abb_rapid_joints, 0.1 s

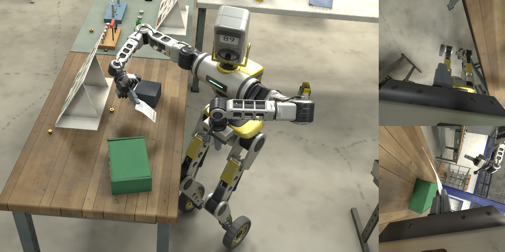R joints 93 94 -101 118 -20 51 160, 366 -226 1020, 23 93 -29, -35 36 87, 0. L joints 140 49 -124 112 -52 91 50, 347 219 1052, -18 0 -98, -3 -100 1, 0. Torso joints 368. Base. Camera 1387 927 2199, -59 -49 -65, -68 73 7
T_ROB_R: MoveAbsJ [93.1,93.6,-101.1,118.1,-20.1,51.2,159.9], vmax, fine, tool0;
T_ROB_R: g_MoveTo 0.3;
T_ROB_L: MoveAbsJ [139.7,49.0,-124.4,112.1,-51.5,91.2,49.9], vmax, fine, tool0;
T_ROB_L: g_MoveTo 0.0;
Set_torso [367.6];
Set_base [0.0,0.0,0.0];

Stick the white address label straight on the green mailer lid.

T_ROB_R: MoveAbsJ [94.0,81.8,-103.3,113.1,-18.3,46.1,159.0], vmax, fine, tool0;
T_ROB_R: g_MoveTo 0.0;
T_ROB_L: MoveAbsJ [139.2,49.2,-124.7,112.5,-52.0,90.5,50.0], vmax, fine, tool0;
Set_torso [372.5];
